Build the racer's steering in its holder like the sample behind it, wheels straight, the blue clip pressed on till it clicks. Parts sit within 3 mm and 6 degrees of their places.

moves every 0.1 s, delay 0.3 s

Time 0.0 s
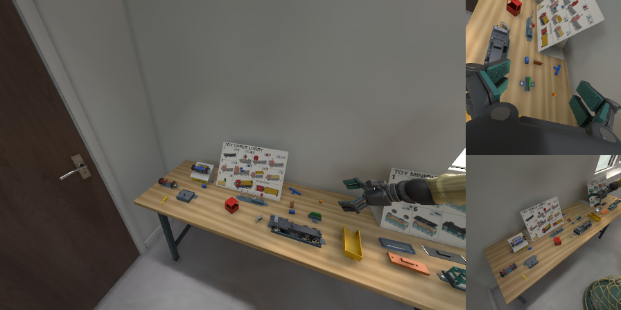C528 R621618378447561558556475579112e632504256 E539529

hold
B500500503
B502500509
B503500519
B505500529
R498500502 B507500538
R498500502 B508500546
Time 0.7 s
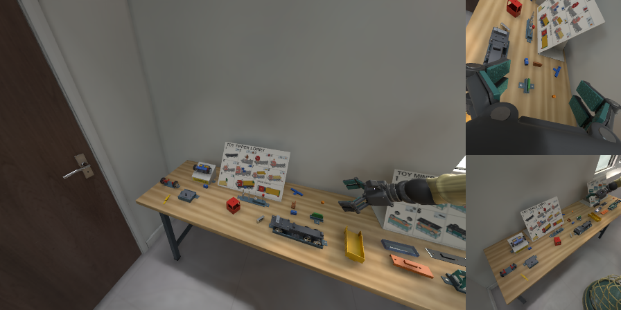C528 R621618378447561558556474579112e632504256 E539529

B509500554
B510501562
R499500501 B511501568
R498500501 B512501573
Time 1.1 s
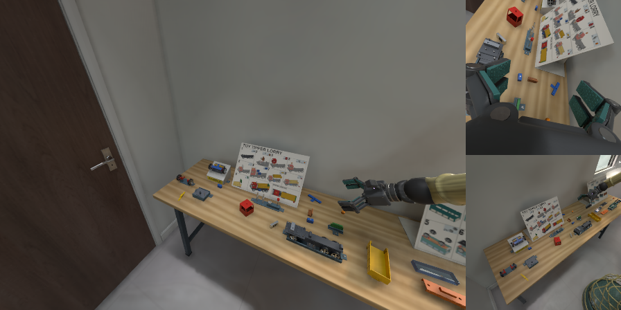C528 R621618378446561558556475579112e632504257 E539529

B513501577
B514501580
R499500501 B514501581
B514501582
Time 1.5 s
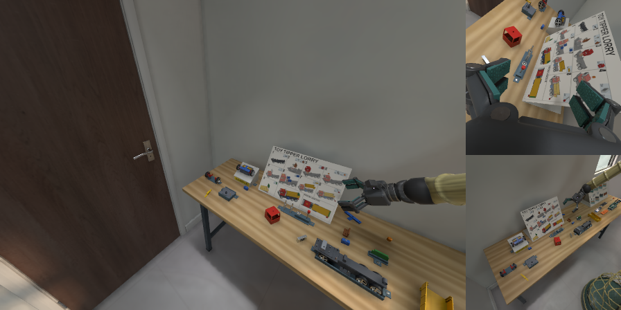C528 R621618378446561558556475579112e631504257 E539529

B514501582
B514501580
B513501577
B512501573
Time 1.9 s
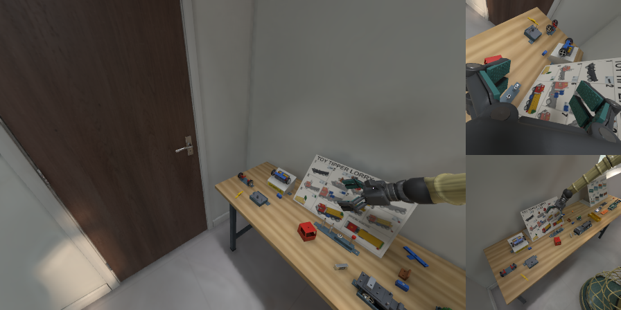C528 R620618379446561558556475579112e631504257 E539529

B512501567
R500499499 B511501561
B509501554
B508501546
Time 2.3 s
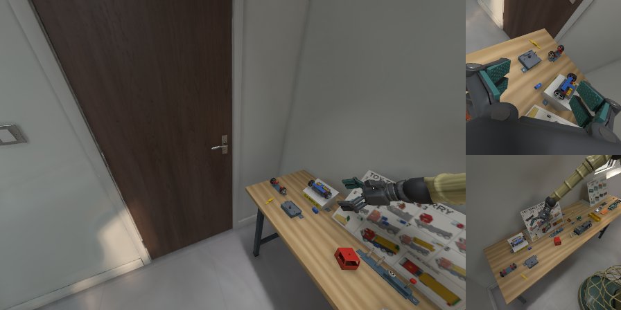C528 R620618379446561558556475579112e632504253 E539529

B507500537
R501499499 B505500529
B503500520
R500499498 B501500510
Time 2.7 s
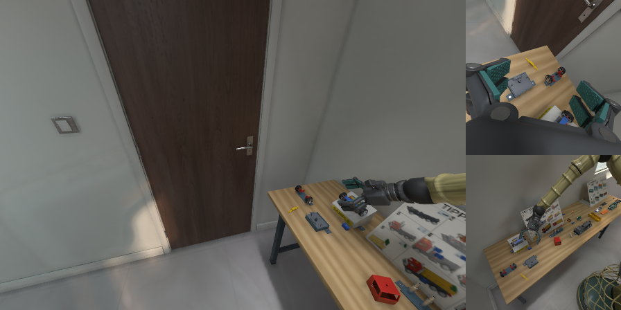C528 R621618378447561558556475579112e631504257 E539529

R500499498
hold
hold
hold
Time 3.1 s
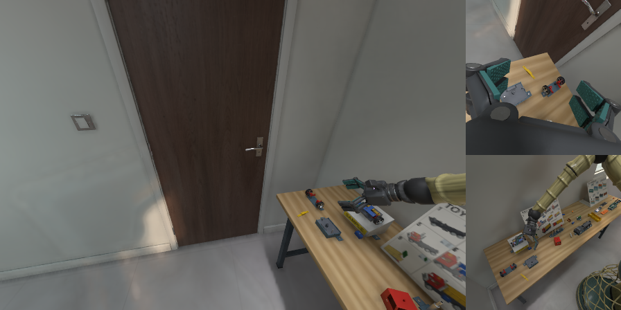C528 R621618378447561558556475579112e632504256 E539529

hold
hold
hold
R500500500
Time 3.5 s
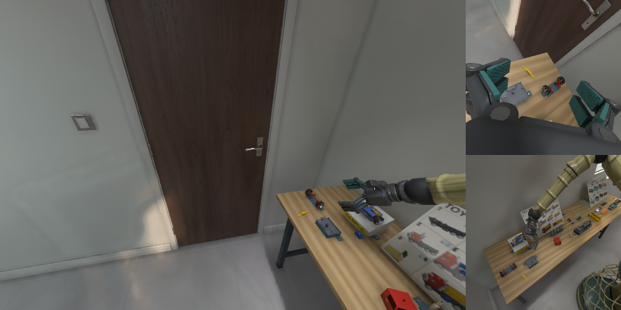C528 R621618378447561558556475579112e632504256 E539529

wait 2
E489502
E465507
E432514
E399520
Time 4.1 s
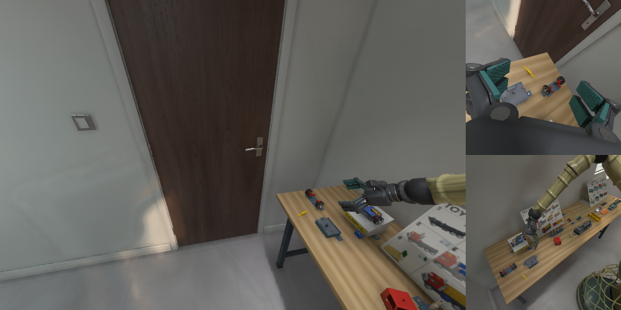C528 R620618379446561558556475579112e631504257 E539529

E375525
E364527
E367527
E385523
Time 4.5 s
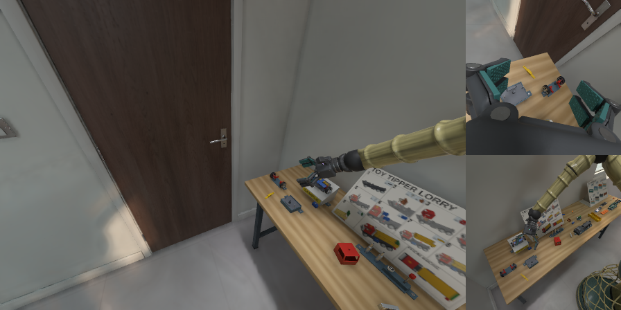C532 R559617412429561535524475594112e613502303 E518533

E415517
E451510
hold
hold
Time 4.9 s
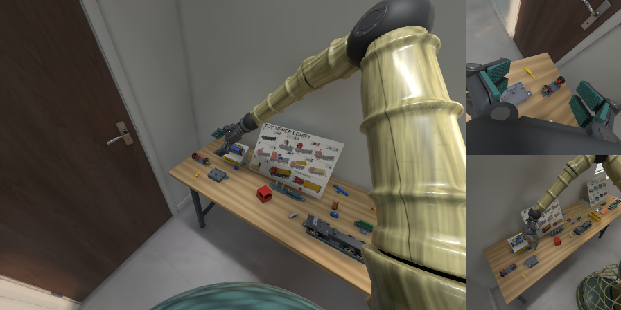C538 R469615420421561499479475594112e567500347 E491539

hold
hold
hold
hold
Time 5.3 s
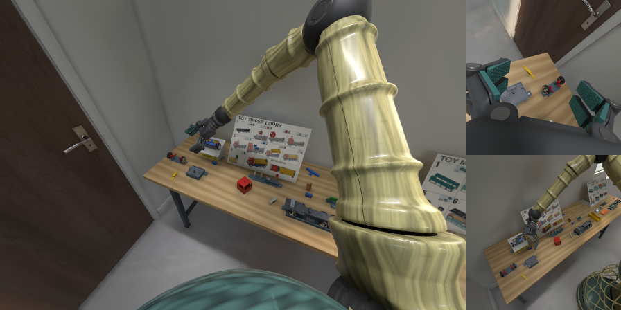C539 R446614415422561489468475591112e552500355 E484540

R495503500499505499460
R490506500497511498460
R486508500495517498460
R484509500493523498460
R484511500492527497460
R484511501492528497500
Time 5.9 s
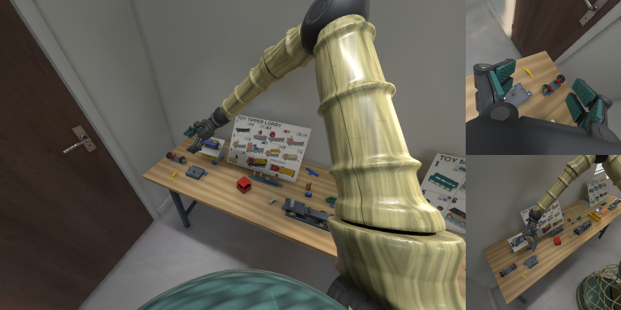C539 R444616415422562496477478595075e550499354 E484540

R484511501492528497500
R485511499492528497500
R487510500492529498500e541548530
R489510500493529498500e537556532
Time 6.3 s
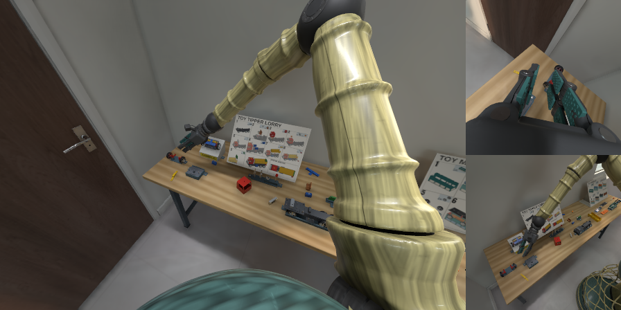C539 R437620416426565515510488599028e549499354 E484540

R489508503494530499500
R486507501494530500500
R485508500494530500500
R487509500495529500500
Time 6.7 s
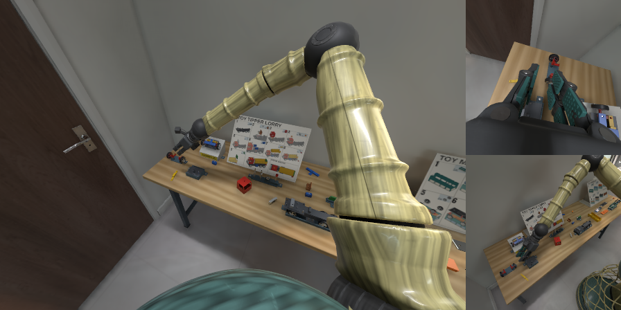C539 R431625416441571538554500584028e560519366 E484540

R488510500495529500500
R487510500495530500500
R486510500496530500500
R487510499496530500500
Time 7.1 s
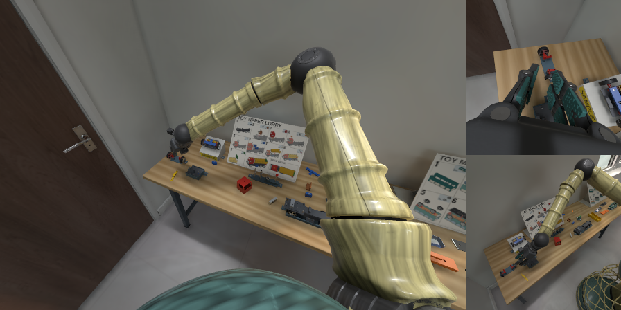C539 R426629416461575553585506553028e549526370 E484540

R488512499496530499500
R488512499497530499500
R488514499497529499500
R490515499497528498500
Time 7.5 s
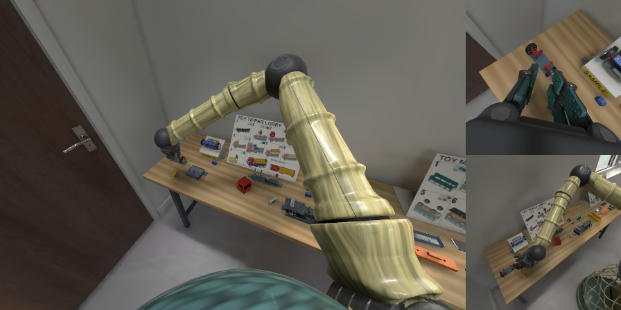C539 R421633417486580559599509511028e530530369 E484540

R494513500497523498500
R496512500498517498500
R499510501499509499500
R500509502
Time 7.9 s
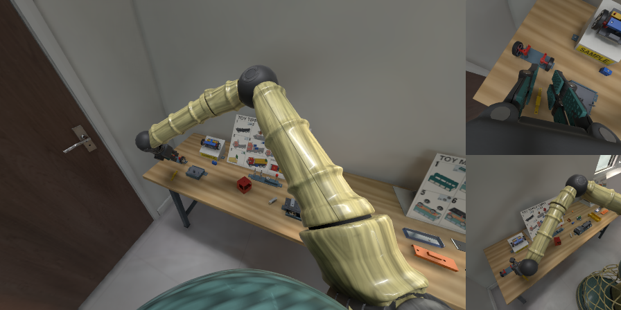C539 R416639416512583555595507469028e514537368 E484540

R501505504
R500504502500500500500
R500502501
hold
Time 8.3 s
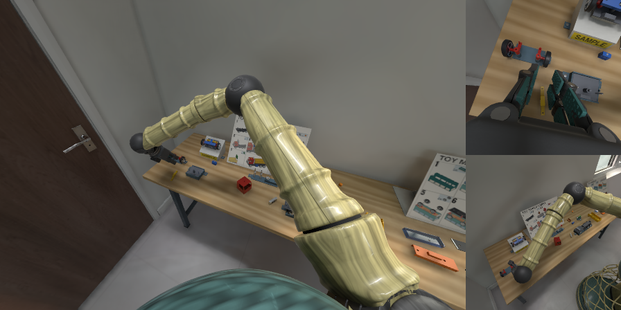C539 R416644417519583552591505458028e510541368 E484540

hold
R500500500
hold
hold
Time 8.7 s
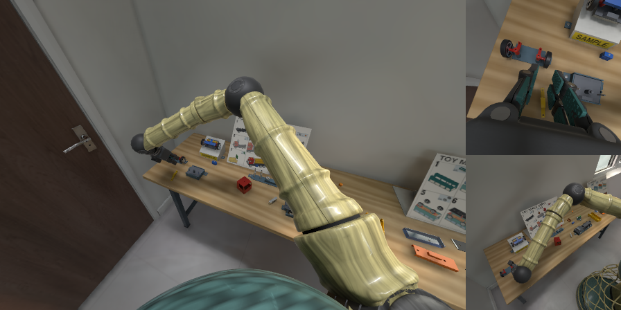C539 R416644418519583552590505458028e510541368 E484540

R502507504
R505514509
R508523514501500501500
R509526517
R507522514
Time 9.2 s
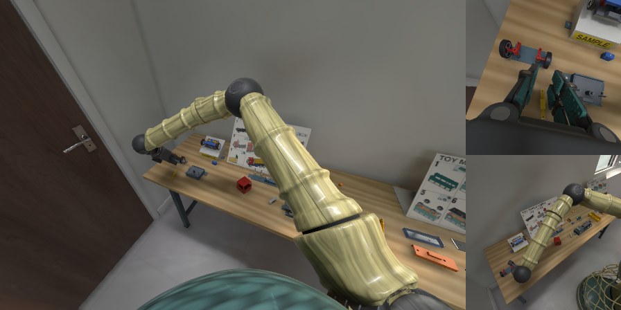C539 R417647420519583552590505458028e510543369 E484540

R503514509
R501506504
R501502500500499500500
hold
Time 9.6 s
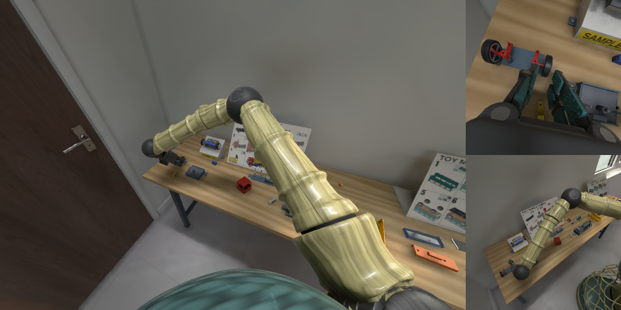C539 R420656425519583552590506458028e511549370 E484540

R500500500500500500472
hold
hold
hold
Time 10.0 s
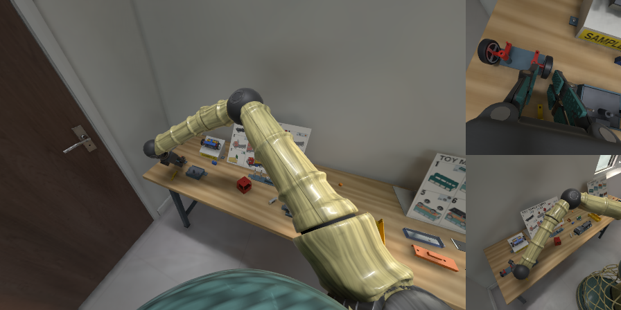C539 R420657426518583553591506458025e511550370 E484540

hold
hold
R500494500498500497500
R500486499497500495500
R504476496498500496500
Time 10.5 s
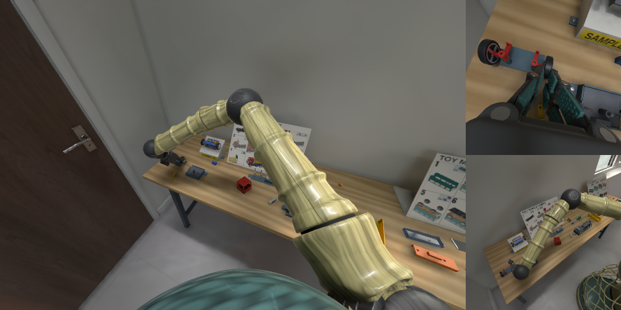C539 R420657426519583553591506458011e511550370 E484540

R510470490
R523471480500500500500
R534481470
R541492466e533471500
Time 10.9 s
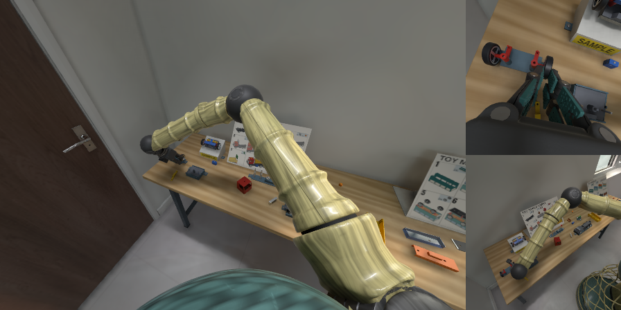C539 R422648424523583550591501458012e512544369 E484540

R542499464
R542501464
R540503465
R535503470
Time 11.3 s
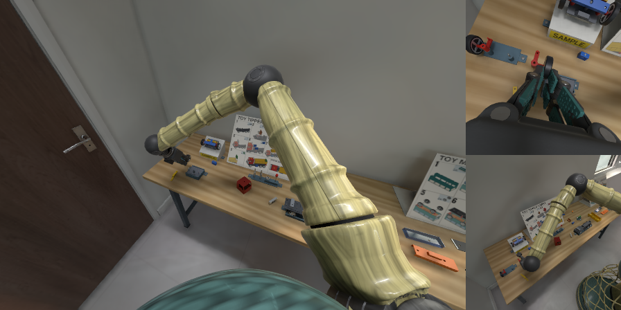C539 R437644410522583551591501459011e526532369 E484540

R527504476
R517504484
R510506491
R505505496
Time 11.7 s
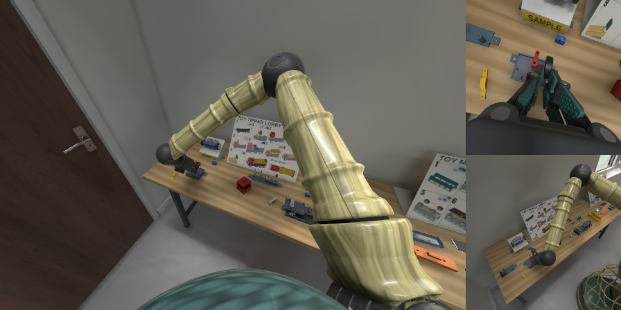C539 R452645397522584550591501459011e537526369 E484540

R502505499
hold
R500502500
hold
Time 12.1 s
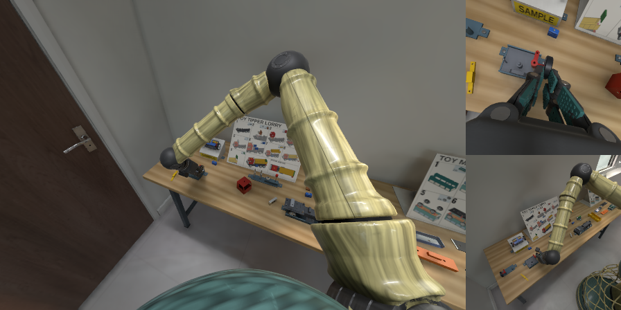C539 R455647395523584550591500458011e538526369 E484540

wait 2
R500501499
R500503500500499500500
R500505500
R500506500501499500500
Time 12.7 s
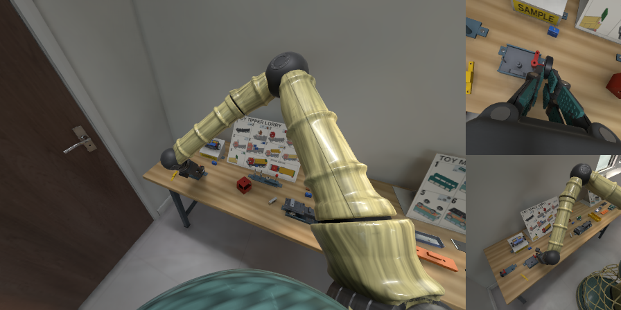C539 R455647395523584550591500458011e538527369 E484540

R499505500
R499504500
hold
hold
